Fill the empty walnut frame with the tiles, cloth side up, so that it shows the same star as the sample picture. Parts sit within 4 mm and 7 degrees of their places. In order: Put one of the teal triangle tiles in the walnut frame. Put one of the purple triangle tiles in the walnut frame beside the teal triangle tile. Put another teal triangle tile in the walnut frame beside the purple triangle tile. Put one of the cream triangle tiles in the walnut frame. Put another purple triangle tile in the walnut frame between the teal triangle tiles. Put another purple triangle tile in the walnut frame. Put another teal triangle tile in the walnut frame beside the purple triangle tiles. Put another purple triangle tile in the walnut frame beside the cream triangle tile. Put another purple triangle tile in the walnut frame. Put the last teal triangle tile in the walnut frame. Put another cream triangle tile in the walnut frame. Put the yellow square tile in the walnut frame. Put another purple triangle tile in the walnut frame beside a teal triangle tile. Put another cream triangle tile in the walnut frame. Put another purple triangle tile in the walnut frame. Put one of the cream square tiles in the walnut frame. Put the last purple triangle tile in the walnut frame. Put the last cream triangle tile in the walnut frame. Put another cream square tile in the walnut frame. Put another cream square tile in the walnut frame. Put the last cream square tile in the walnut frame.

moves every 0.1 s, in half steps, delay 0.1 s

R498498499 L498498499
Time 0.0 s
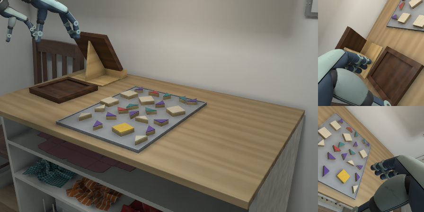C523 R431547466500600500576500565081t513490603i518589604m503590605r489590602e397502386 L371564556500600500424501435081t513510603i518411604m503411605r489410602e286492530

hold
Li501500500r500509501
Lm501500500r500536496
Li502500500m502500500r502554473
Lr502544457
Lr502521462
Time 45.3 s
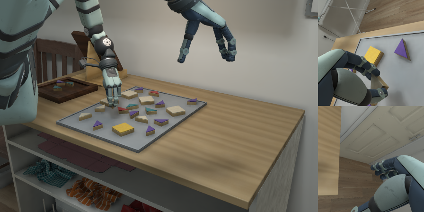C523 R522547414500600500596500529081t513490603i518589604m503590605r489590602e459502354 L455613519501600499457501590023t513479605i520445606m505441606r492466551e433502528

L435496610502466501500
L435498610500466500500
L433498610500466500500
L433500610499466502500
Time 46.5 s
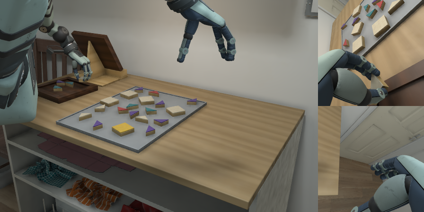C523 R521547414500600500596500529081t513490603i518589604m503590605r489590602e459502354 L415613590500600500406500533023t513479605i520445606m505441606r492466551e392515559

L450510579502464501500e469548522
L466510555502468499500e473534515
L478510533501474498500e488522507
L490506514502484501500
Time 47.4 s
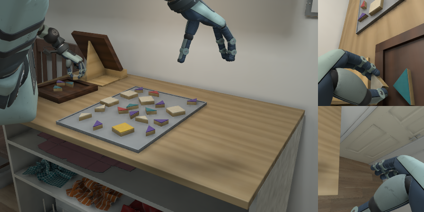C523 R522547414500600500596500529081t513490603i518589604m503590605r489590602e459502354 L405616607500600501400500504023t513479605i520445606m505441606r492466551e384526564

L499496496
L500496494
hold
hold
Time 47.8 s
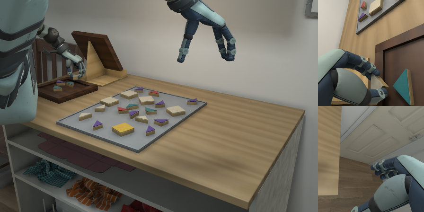C523 R521547414500600500596500529081t513490603i518589604m503590605r489590602e459502354 L405616607500600501400500504023t513479605i520445606m505441606r492466551e384525564

hold
L499504498496500501500
L498508499494500500500
L498512499496500501500
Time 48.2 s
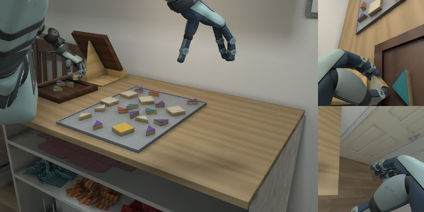C523 R522547414500600500596500529081t513490603i518589604m503590605r489590602e459502354 L405617607500600499400500504023t513479605i520445606m505441606r492466551e384526564

L499512498
L499510496
L500506494
L500504494
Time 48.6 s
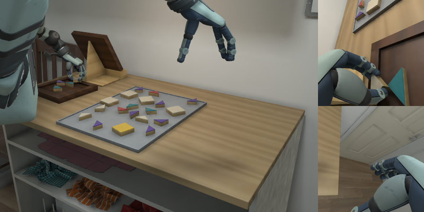C523 R522547414500600500596500529081t513490603i518589604m503590605r489590602e459502354 L405620607499600497400500504023t513479605i520445606m505441606r492466551e383528565

L499504496
L501504498
L502502501t500497499m500503498
Lt500499500i500501500m500501500
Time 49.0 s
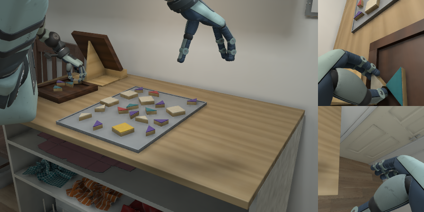C523 R522547414500600500596500529081t513490603i518589604m503590605r489590602e459502354 L405621606500600497400500504023t512479605i520445606m505441606r492466551e384529565

L501500498t500501500i500499500m500499500
hold
L499498498i500498500m500499500
Lt500501500m500499500
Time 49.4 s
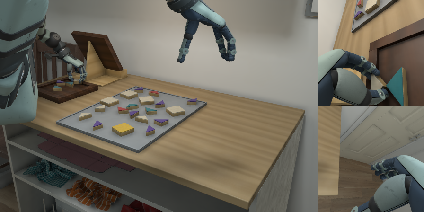C523 R522547414500600500596500529081t513490603i518589604m503590605r489590602e459502354 L406621606500600497400500504026t512480605i520444606m505440606r492466551e384529565

Lt500503500i500496500m500496500
Lt500505500i499492500m500494500r500500501
Lt500503500r500500503
Li500496500m500500499
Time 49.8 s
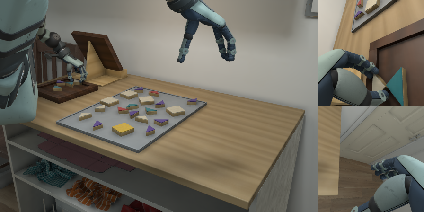C523 R522547414500600500596500529081t513490603i518589604m503590605r489590602e459502354 L406621606500600497400500504034t512483605i520439606m505435606r492466552e384529565

Li501500500m500503500r500500503
Lm500503500
hold
hold
L499492498
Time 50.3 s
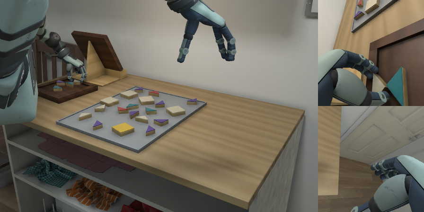C523 R522547414500600500596500529081t513490603i518589604m503590605r489590602e459502354 L406621606500600497400500504035t512484605i520437606m505437606r492466555e384529565

L499484498
L499476498
L502474494500502500500t500498500i500502500m500502500
L514474481500514500500t501495499i499504499m500503499r500500499
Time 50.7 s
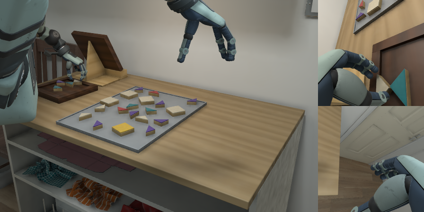C523 R522547414500600500596500529081t513490603i518589604m503590605r489590602e459502354 L406618606500600497400500504034t512484605i520437606m505437606r492466555e384527565

L531476463500528500500t500498500i500502500m500502500r499500500
L555482439502536499500m500501500r500500501
L575484419502540499500t500501500r500500501
L585488408500538500500
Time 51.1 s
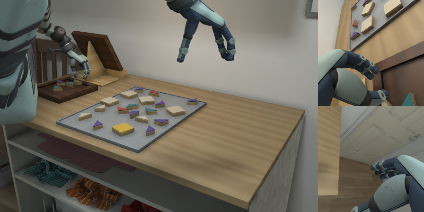C523 R521547414500600500596500529081t513490603i518589604m503590605r489590602e459502354 L414614597499600499403500525030t512482605i520439606m505439606r491466556e390522563

L585490406500538500500
L585494406501536498500
L585496406501536498500
L583496405500534500500
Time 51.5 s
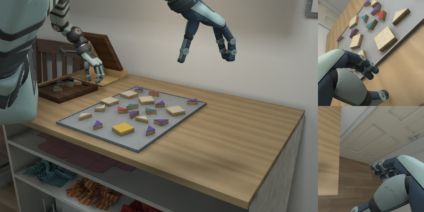C523 R522547414500600500596500529081t513490603i518589604m503590605r489590602e459502354 L433613577499600499413500550030t512482604i520439606m505440606r492466556e408515556

L586496404500534500500
L585498406501534498500
L585500408499534498500
L585500408498532499500
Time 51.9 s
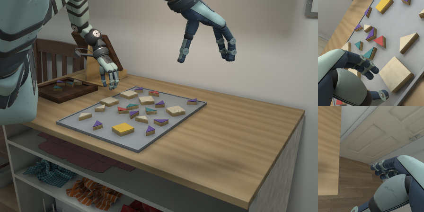C523 R522547414500600500596500529081t513490603i518589604m503590605r489590602e459502354 L451613557499600500429500570030t512482604i520439606m505440606r492466556e424511546

L585500406500532500500
L585502408501532498500
L585502408501534498500
L583504407500534500500
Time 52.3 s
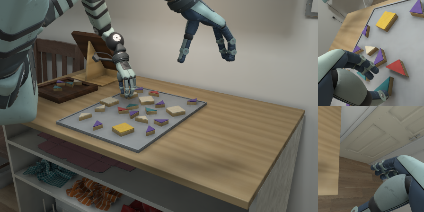C523 R522547414500600500596500529081t513490603i518589604m503590605r489590602e459502354 L469613537500600500448500585030t512482604i520439606m505440606r492466556e437511534

L585504408500536500500
L584506410499536498500
L582508411499536498500
L575510419499536498500
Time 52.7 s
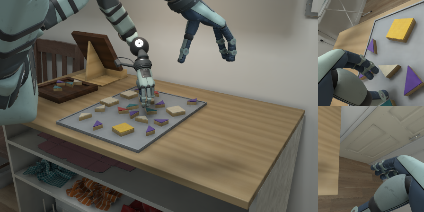C523 R522547413500600500596500529081t513490603i518589604m503590605r489590602e459502354 L485614520499600500469500595030t512482604i520439606m505440606r492466556e447516524

L561512432501534498500
L543514452500530500500
L525512470500524500500
L510506488499514498500
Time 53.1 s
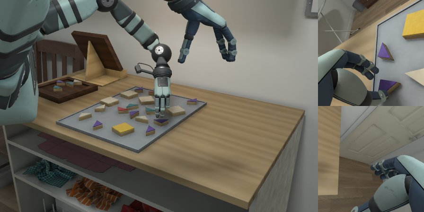C523 R522547413500600500596500529081t513490603i518589604m503590605r489590602e459502354 L500618504499600500496500600030t512482604i520439606m505440606r492466556e454525518

L501502496
hold
hold
hold
hold
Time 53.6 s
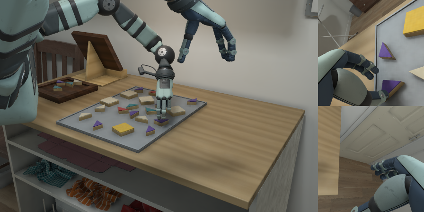C523 R522547413500600500596500529081t513490603i518589604m503590605r489590602e459502354 L501618503500600499500501600030t512482604i520439606m505440606r492466556e455528518

L497500503
hold
hold
L496498501
hold
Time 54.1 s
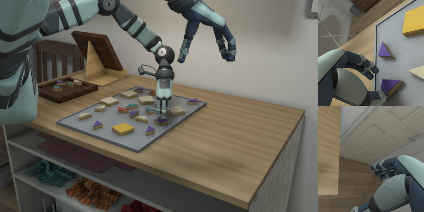C523 R522547413500600500596500529081t513490603i518589604m503590605r489590602e459502354 L501618503500600499500501600030t512482604i520439606m505440606r492466556e455528518

hold
L498510501
L498520501
L498524501
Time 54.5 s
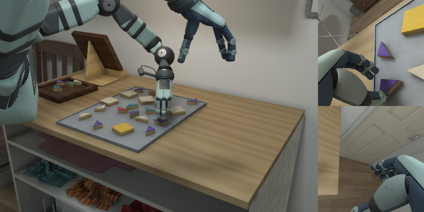C523 R522547413500600500596500529081t513490603i518589604m503590605r489590602e459502354 L500619503500600499500501600030t512482604i520439606m505440606r492466556e455529518

L498520499t500499500i500502499m500501499
L498516499t500497499i499503499m500502499r500500499
L498510499t500495499i499504499m500503499r500500497
Lt500498500i500503500m500503500r500500499
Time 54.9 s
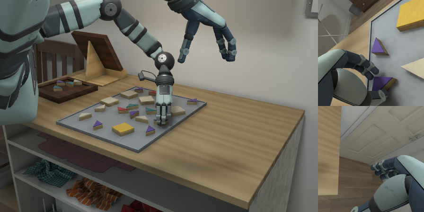C523 R522547413500600500596500529081t513490603i518589604m503590605r489590602e459502354 L501624503500600499500501600027t513480604i520442605m505441605r492466555e456532519

Lt500496501i500506501m500505501r500500501
Lt500494501i500503501m500508501
Li500505500m500504500
Lt500499499i500503499m500501499
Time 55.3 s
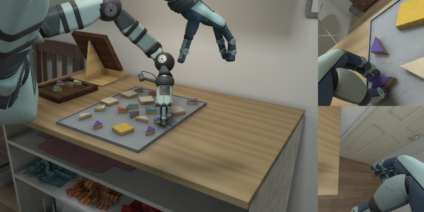C523 R522547413500600500596500529081t513490603i518589604m503590605r489590602e459502354 L501624503500600499500501600018t513477605i520446606m505446606r492466556e457533519

Lt500495498i500505498m500502498r500500499
Li499504499r500500497
hold
L496492501t501495499i499502500
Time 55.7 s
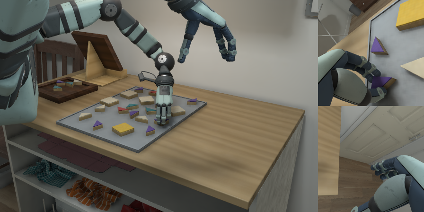C523 R522547413500600500596500529081t513490603i518589604m503590605r489590602e459502354 L501624504500600499500501600017t512477604i520447605m505446605r492466554e457533519

L496482501i500503499r500500498
L498470499r500499498
L496464501500498500500
L490468507500486500500
